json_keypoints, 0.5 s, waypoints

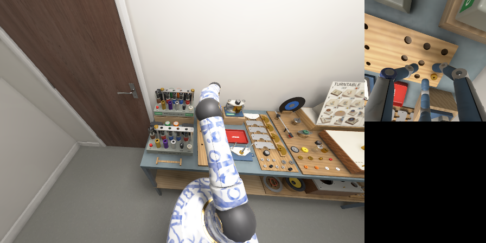R 651 0 959, -1 -1 -100, 98 -22 -1, 34, tips 0 -25 147, 21 13 147, -22 13 147. Base. Head 3 48. Camera 19 155 1613, 67 4 -74, 5 -100 0
{"arm": {"points": [652.2, 0.3, 1078.8, 624.5, 5.6, 959.1, 677.3, -6.4, 958.6], "thumb": [0.0, -24.9, 146.5], "index": [21.3, 12.9, 147.0], "middle": [-21.9, 12.8, 146.6]}, "base": [0.0, 0.0, 0.000], "head": [0.055, 0.837]}

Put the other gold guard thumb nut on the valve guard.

{"arm": {"points": [697.5, -50.9, 1033.5, 670.2, -52.1, 913.5, 724.4, -51.2, 913.4], "thumb": [0.0, -25.6, 146.5], "index": [21.3, 13.0, 147.0], "middle": [-21.9, 12.9, 146.6]}, "base": [0.0, -0.1, 0.000]}
